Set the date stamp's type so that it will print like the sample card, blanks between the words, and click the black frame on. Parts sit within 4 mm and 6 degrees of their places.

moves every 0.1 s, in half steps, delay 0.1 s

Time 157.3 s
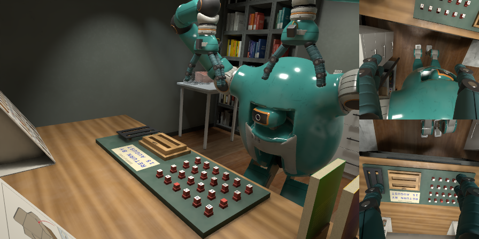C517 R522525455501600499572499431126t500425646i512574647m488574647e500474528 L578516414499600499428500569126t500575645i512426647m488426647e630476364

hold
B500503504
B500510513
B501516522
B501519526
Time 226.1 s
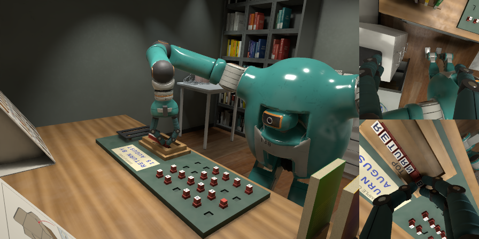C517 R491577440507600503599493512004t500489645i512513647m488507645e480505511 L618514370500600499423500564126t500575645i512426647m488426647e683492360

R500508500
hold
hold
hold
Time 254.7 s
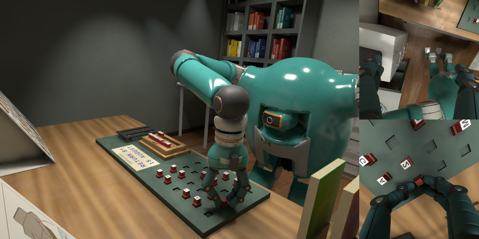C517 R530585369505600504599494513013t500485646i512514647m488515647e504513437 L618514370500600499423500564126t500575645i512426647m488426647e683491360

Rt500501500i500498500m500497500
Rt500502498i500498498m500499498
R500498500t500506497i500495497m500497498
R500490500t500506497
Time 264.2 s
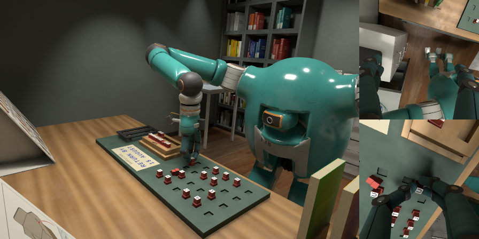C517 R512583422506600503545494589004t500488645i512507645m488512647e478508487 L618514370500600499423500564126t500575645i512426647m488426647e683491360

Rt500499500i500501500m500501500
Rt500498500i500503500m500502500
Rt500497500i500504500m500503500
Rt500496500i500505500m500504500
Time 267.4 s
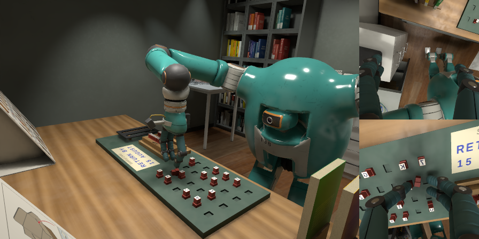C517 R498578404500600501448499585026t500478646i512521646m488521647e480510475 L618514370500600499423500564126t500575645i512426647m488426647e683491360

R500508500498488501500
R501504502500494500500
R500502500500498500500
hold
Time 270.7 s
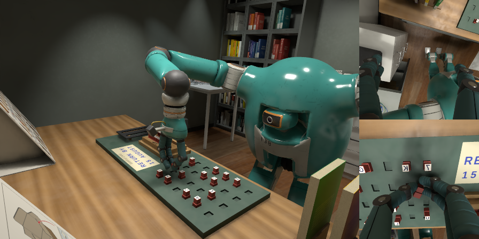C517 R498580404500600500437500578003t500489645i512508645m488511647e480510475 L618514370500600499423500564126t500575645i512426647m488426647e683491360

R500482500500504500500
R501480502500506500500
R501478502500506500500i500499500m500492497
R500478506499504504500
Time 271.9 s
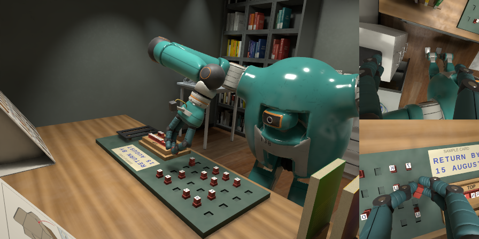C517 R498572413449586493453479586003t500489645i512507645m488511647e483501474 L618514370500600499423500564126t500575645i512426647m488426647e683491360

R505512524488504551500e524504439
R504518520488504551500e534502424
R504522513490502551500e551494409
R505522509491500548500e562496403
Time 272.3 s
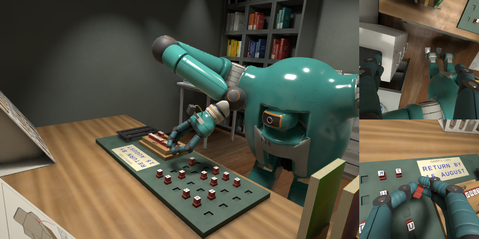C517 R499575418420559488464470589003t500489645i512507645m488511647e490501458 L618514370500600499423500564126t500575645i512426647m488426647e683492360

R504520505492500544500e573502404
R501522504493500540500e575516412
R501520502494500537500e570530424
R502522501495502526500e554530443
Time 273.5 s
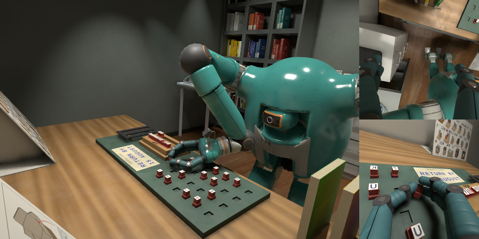C517 R499584419405526485477465591003t500489645i512507645m488511647e512508432 L618514370500600499423500564126t500575645i512426647m488426647e683491360

Rt500502499m500496499
Rt500499500m500499500
Rt500498500i500502500m500502500
Rt500497500i500503500m500503500
Rt500497500i500505500m500504500
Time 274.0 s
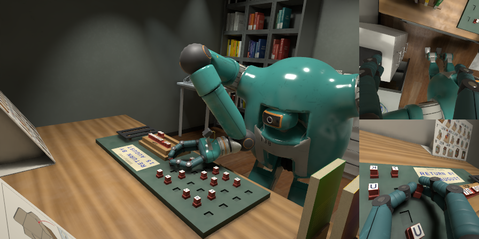C517 R499584419405526485477465591006t500487645i512508645m488512647e512508433 L618514370500600499423500564126t500575645i512426647m488426647e683491360

Rt500493500i500509501m500507500
Ri500509501
Ri500507501
Rt500498500i500504501
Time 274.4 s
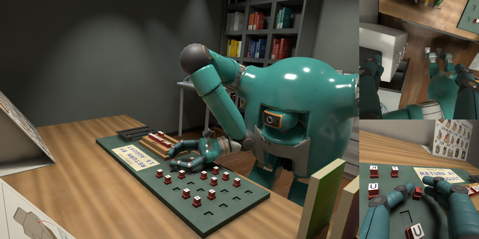C517 R499584419405526485477465591020t500480645i512516645m488518647e512508433 L618514370500600499423500564126t500575645i512426647m488426647e683491360

hold
R500498500i500502501
R502494499e510490497
R504486501e523472493
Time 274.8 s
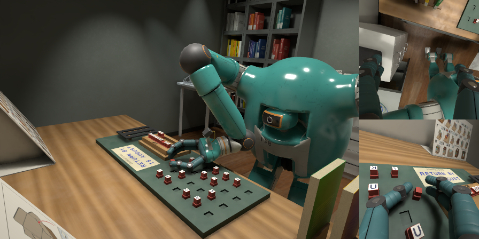C517 R499584419405526485477465591023t500479645i512520647m488520647e513507432 L618514370500600499423500564126t500575645i512426647m488426647e683491360

R509476502e531462493
R511472501e530458496
R509474502e525464499
R504480501500500494500e509466510
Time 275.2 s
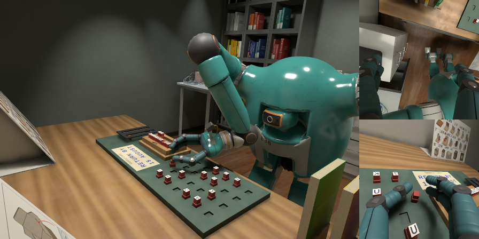C517 R501578419405526485476465591023t500479645i512520647m488520647e519498431 L618514370500600499423500564126t500575645i512426647m488426647e683491360

R500488500502500485500
R498494501506500476500
R496494499506500471500
R496494499505500467500e447468561
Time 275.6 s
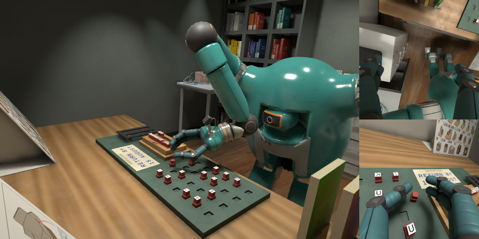C517 R501576419410542486471467590023t500479645i512520647m488520647e514490439 L618514370500600499423500564126t500575645i512426647m488426647e683491360

R496494499507500465500
R496494499506500463500e437480578
R495492497506502461500e431494586
R493494498505514459500e443500577
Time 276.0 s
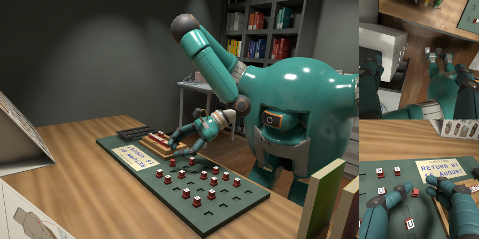C517 R500575418425565489463473589023t500479645i512520647m488520647e500485456 L618514370500600499423500564126t500575645i512426647m488426647e683492360

R491494498504534457500
R493494496501548458500
R495496495497556459500
R493494496492562459500
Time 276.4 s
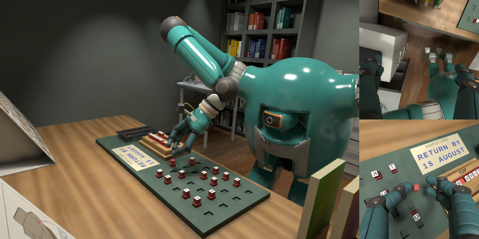C517 R499574418449586509486482597023t500479645i512520647m488520647e493487466 L618514370500600499423500564126t500575645i512426647m488426647e683491360

R491494498489568462500
R491496498484572465500e477514536
R493500498479574469500e479512541
R494502500476576476500
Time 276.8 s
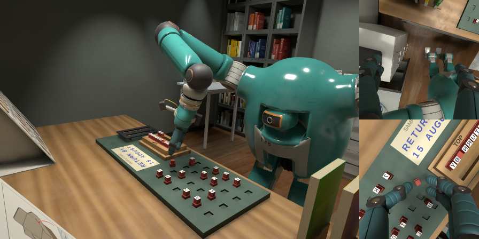C517 R498574418482597516536491593023t500479645i512520647m488520647e488490475 L618514370500600499423500564126t500575645i512426647m488426647e683491360

R494504502476578480500
R496504501475578486500
R499506502479578491500e489500543
R499506502484576496500
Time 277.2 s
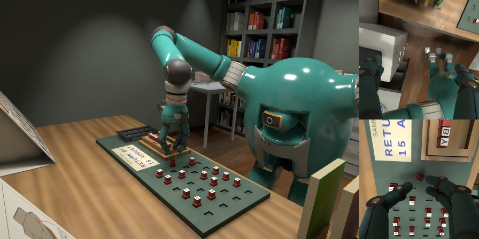C517 R498575418499600503582499557023t500479645i512520647m488520647e484492485 L618514370500600499423500564126t500575645i512426647m488426647e683491360

R500506500492572500500
R500506500498568501500
R500504500500564500500
R500504500503560497500e505492495
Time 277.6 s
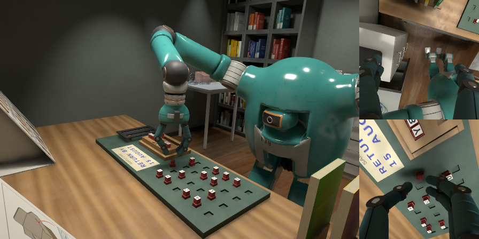C517 R498576418500600500600500509023t500479645i512520647m488520647e484492487 L618514370500600499423500564126t500575645i512426647m488426647e683491360

R500504500506554492500
R498502499504538491500
R498502501503518495500
hold
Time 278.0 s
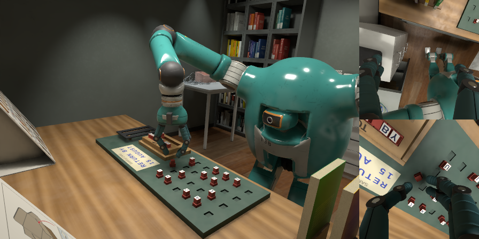C517 R497576418506600502598495480023t500479645i512520647m488520647e484491486 L618514370500600499423500564126t500575645i512426647m488426647e683491360

hold
hold
R499522498500512500500t500505500i500495500m500494500
R499544496500522500500
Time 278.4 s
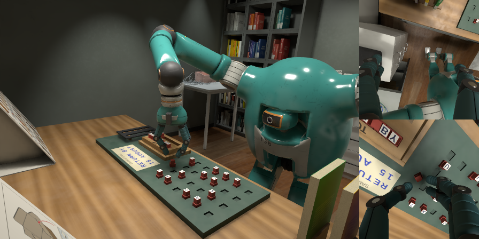C517 R497578417506600502597495476022t500480645i512519647m488519647e484492485 L618514370500600499423500564126t500575645i512426647m488426647e683491360

R499538498500516500500t500505500i500495500m500494500
R500518500t500505500i500495500m500494499
R500506500t500505500i500495500
Rt500501500i500499500m500499500
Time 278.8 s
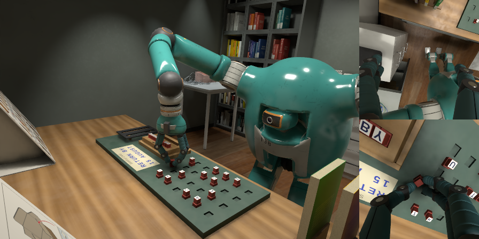C517 R497584417506600502595495469008t500487645i512513647m488511647e484494483 L618514370500600499423500564126t500575645i512426647m488426647e683491360

Rt500503499i500497499m500497499
Rt500506497i500495497m500495498
R500494500i500495498
R500484500500496500500t500505498i500495498m500496499
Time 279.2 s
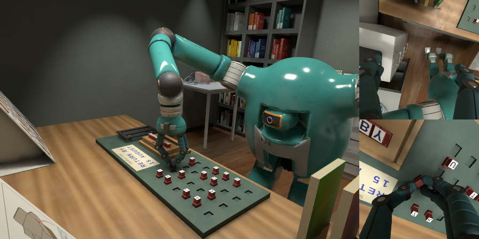C517 R497583417506600502595495469004t500489644i512513646m488507645e484494483 L618514370500600499423500564126t500575645i512426647m488426647e683491360

R500468500500490500500
R501454502500486500500i500494498
R499440511500482500500e507478523
R494436524500482500500e505476540
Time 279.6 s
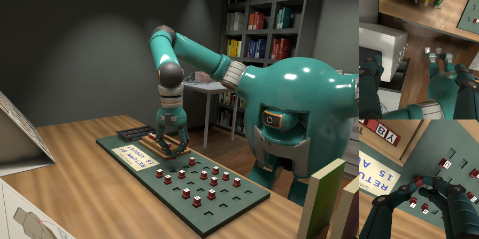C517 R497574418506600502598495479003t500489644i512513646m488506645e484491487 L618514370500600499423500564126t500575645i512426647m488426647e683491360

R489452555499482498500
R482476582499482498500
R479494593500482500500e487532601
R479500595500482500500
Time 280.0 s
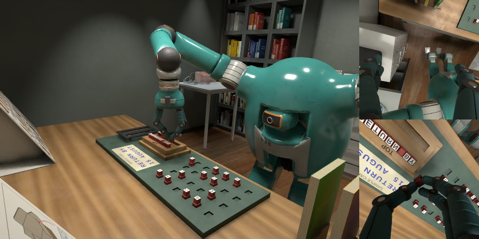C517 R494567434506600502600495493003t500489644i512513646m488505645e483492505 L618514370500600499423500564126t500575645i512426647m488426647e683491360

R479502593502482499500
R481500587502482499500
R484502575502482499500
R488506560502484499500
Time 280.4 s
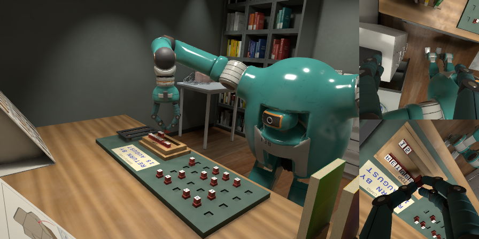C517 R490567453506600503600494507003t500489644i512513646m488505645e485500525 L618514370500600499423500564126t500575645i512426647m488426647e683491360

R491510540502486499500
R494512523500488500500
R498518509
R501524502
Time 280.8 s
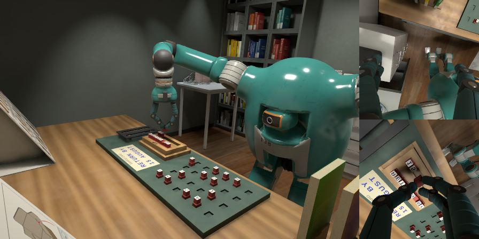C517 R489570459505600503599494515003t500489644i512513646m488505645e487504531 L618514370500600499423500563126t500575645i512426647m488426647e683491360

R500524500502500501500
R500518500
R500510500500500500500
R500504500
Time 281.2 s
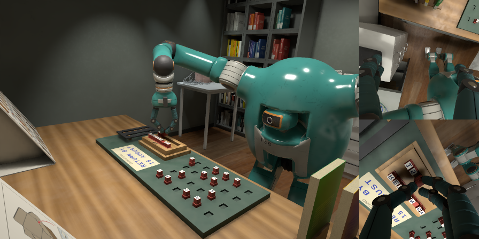C517 R489574459505600504599495515003t500489644i512513646m488505645e486504530 L618514370500600499423500564126t500575645i512426647m488426647e683491360

hold
hold
R496504501504502501500
R495508504509504502500
R496508501
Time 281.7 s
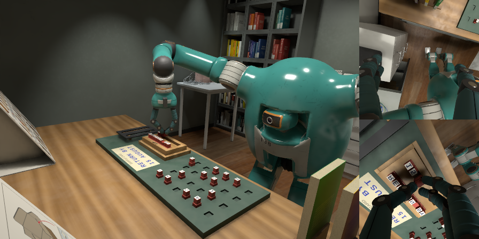C517 R488575459505600506599495514003t500489644i512513646m488505645e486503529 L618514370500600499423500564126t500575645i512426647m488426647e683491360

R498508501
R500508500
R500510500
R499510502
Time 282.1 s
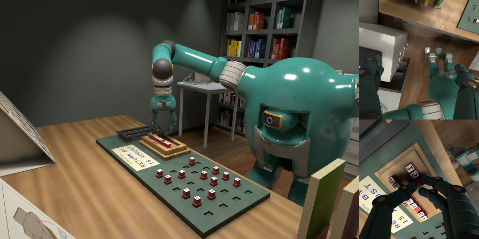C517 R488576460504600508599495513003t500489644i512513646m488505645e485503528 L618514370500600499423500564126t500575645i512426647m488426647e683491360

R499508502
R498506501
R500506500
R500504500
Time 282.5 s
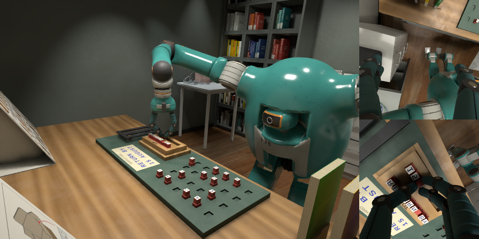C517 R488578460504600508599495513003t500489644i512513646m488505645e485504528 L618514370500600499423500564126t500575645i512426647m488426647e683491360

hold
hold
Rt500502500i500497499
Rt500500499i500499500
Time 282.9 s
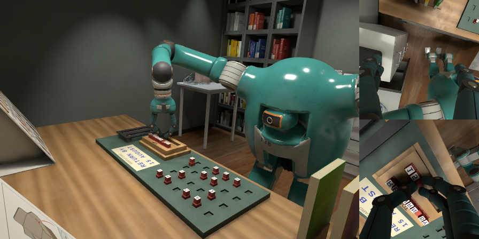C517 R488579460504600508599495513003t500489645i512513646m488505645e485504528 L618514370500600499423500564126t500575645i512426647m488426647e683491360

Rt500498500i500502500m500502500
Rt500497500i500503500m500503500
Rt500496500i500504500m500505500
Rt500493500i500507500m500510501
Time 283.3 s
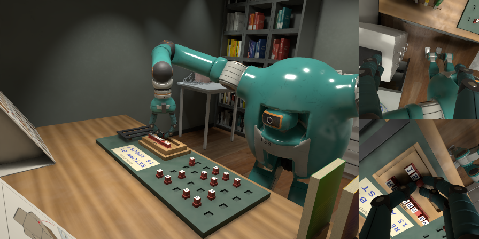C517 R488579460504600508599495513008t500486645i512516647m488508645e485504528 L618514370500600499423500564126t500575645i512426647m488426647e683491360

Rt500493500i500504500m500511501
Rt500495501m500509501
Rt500496501m500505501
Rt500497501
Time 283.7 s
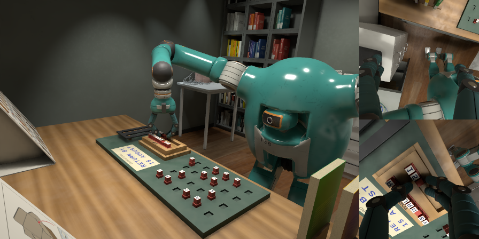C517 R488578460504600508599495513021t500480645i512520647m488518646e485504528 L618514370500600499423500564126t500575645i512426647m488426647e683491360

R501492502t500497501
R501476502t500497501m500501500
R505466490t500500501
R512466470t500501500
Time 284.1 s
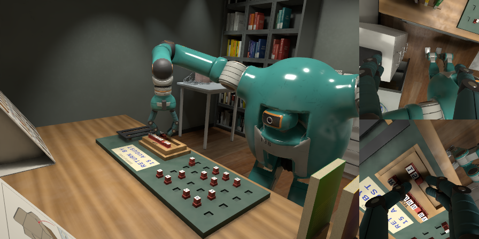C517 R488574459504600508599495513025t500477646i512520647m488519646e485503528 L618514370500600499423500564126t500575645i512426647m488426647e683491360

R517476443e489468441
R523486419e487460412
R529494404e489462397
R531498398498500499500e496468391
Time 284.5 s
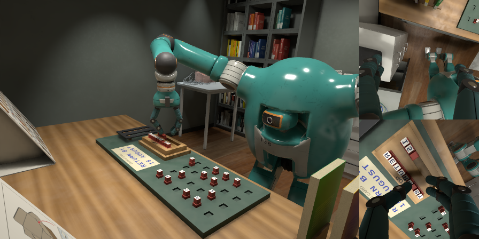C517 R493570443504600508599495513024t500479646i512520647m488520646e483495511 L618514370500600499423500564126t500575645i512426647m488426647e683491360

R531500398
R531500398
R532500395498500501500
R532500395496500501500
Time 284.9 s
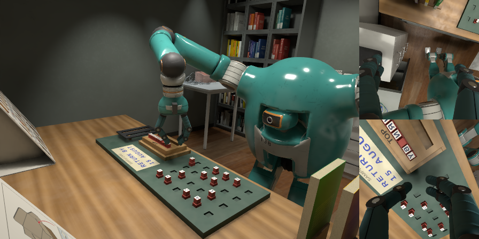C517 R500570420505600507599494513024t500479646i512520647m488520646e484492486 L618514370500600499423500564126t500575645i512426647m488426647e683491360

R532500395e528496401
R531500396e535500403
R531498396e538508406
R531500396498498499500e541516409
